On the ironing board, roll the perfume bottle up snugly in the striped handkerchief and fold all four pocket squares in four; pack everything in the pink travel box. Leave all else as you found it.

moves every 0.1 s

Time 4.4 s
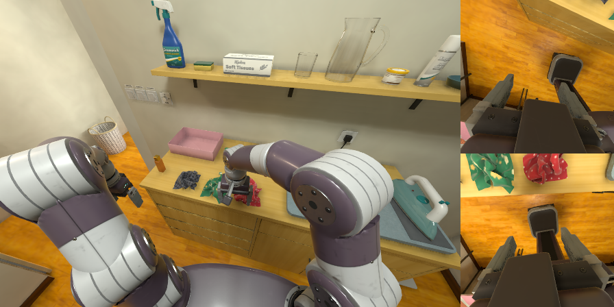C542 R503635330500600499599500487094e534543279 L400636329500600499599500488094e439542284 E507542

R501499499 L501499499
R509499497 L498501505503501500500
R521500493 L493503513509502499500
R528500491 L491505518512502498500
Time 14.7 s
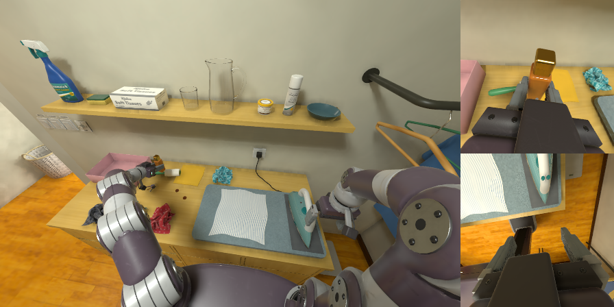C542 R578636309499600500599501487094e552537259 L391672415530548583594500466037e407604323 E507542

hold
hold
hold
hold
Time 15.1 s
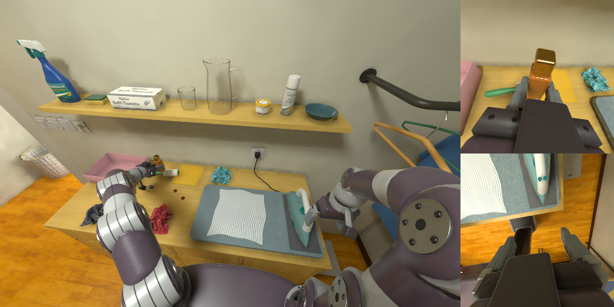C542 R579636309500600500599500487094e554537260 L392672415530547583594500466037e409604323 E507542

hold
hold
hold
hold
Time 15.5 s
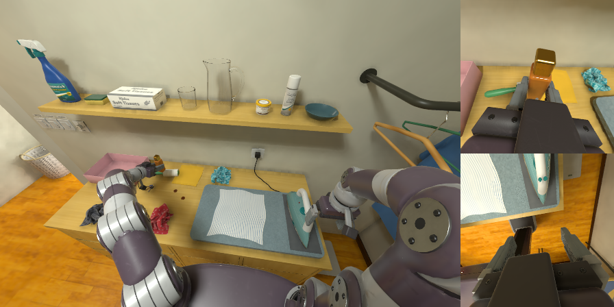C542 R578636309499600500599501487094e553537260 L392673415530547583594500466037e408604323 E507542

hold
hold
E499503
E491520
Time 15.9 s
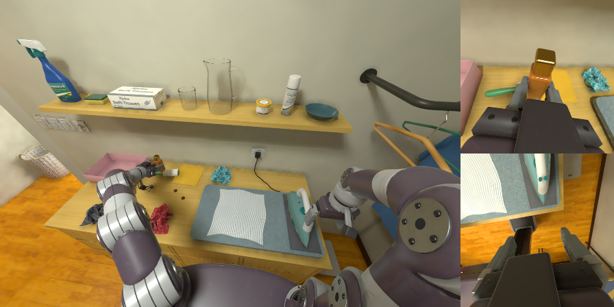C542 R578636309500600500599500487094e554537260 L392673415530547583594500466037e409604323 E507542

E480544
E472561
E474559
hold
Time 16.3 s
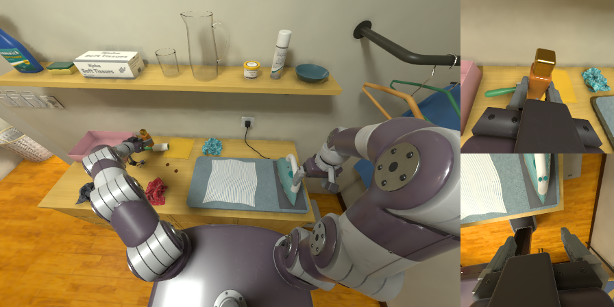C554 R571632318500600500600500496094e550533267 L375668407522547585597500475037e400600317 E502554

hold
hold
hold
hold
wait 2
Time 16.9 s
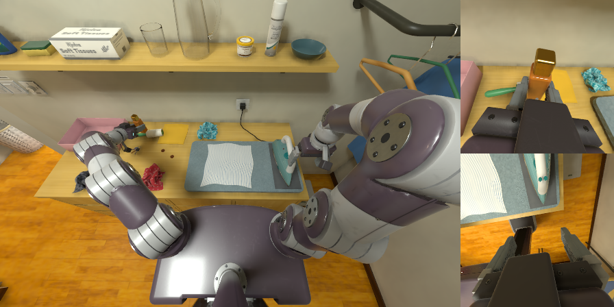C558 R568631321500600500600500499094e549531270 L370667405520547586598500478037e398599315 E500557

R500502503500497500500 L515499496496499494500
R498505508500494500500 L528500492491497488500
R497506511500492500500 L535499491489497485500
R498506511501492500500 L535499491489497485500
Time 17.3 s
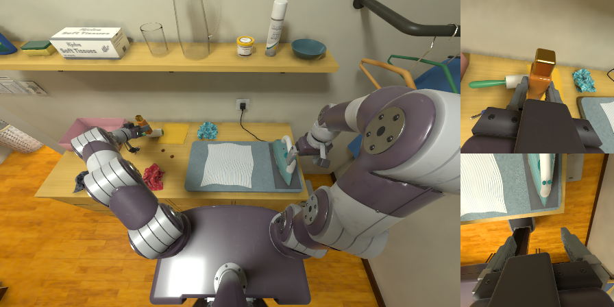C558 R567633325500600499600500507094e550532273 L379668402523553581597484483037e401592316 E500557

R497506510501493500500 L535500492490498485500
R496505510500493501500 L534500491490498485500
R497505510500493501500 L534500491489497484500
R497505510501493500500 L534499491489497484500
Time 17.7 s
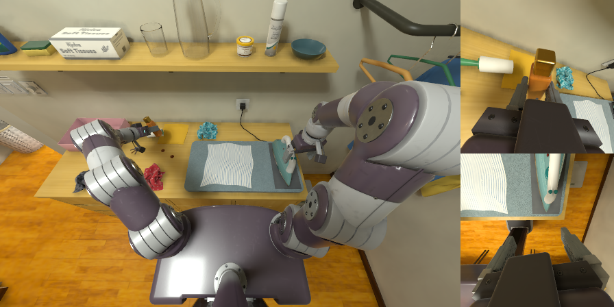C558 R565635329499600499598501517094e551533279 L393668399532559574592461492037e406586317 E500557

R497506510501493500500 L535499491489498485500
R497506511501492500500 L535499490489497485500
R497506510500492500500 L534500491489496487500
R497505510500493500500 L534501491487495489500
